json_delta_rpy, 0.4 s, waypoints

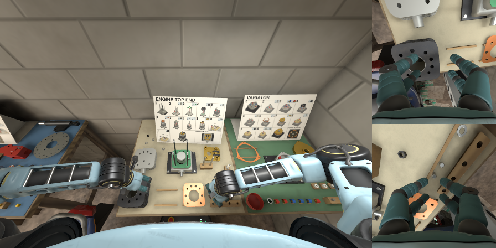R 234 -140 853, 0 0 -100, -86 -51 0, 21, tips 18 -18 131, 19 19 131, -19 19 131, -19 -18 131. L 257 206 926, 5 -6 -100, -10 -99 5, 59, tips 19 38 131, 19 -37 131, -19 -37 131, -19 38 131. Base. Head 0 52. Camera 128 0 1526, 62 0 -78, 0 -100 0

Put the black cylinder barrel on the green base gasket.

{"right": {"position": {"x": -0.2, "y": 0.2, "z": 0.2}, "index": {"index_x": 0.0, "index_y": 0.0, "index_z": -0.1}, "middle": {"middle_x": 0.0, "middle_y": -0.5, "middle_z": -0.1}, "ring": {"ring_x": 0.0, "ring_y": -0.1, "ring_z": 0.0}}, "left": {"position": {"x": -17.4, "y": 7.9, "z": -26.1}, "rotation": {"roll": 3.6, "pitch": 2.9, "yaw": 6.1}, "grip": 0.54, "thumb": {"thumb_x": 0.0, "thumb_y": 0.4, "thumb_z": 0.0}, "index": {"index_x": 0.0, "index_y": -0.8, "index_z": 0.1}, "middle": {"middle_x": 0.0, "middle_y": -0.9, "middle_z": 0.0}, "ring": {"ring_x": 0.0, "ring_y": 0.8, "ring_z": 0.1}}}
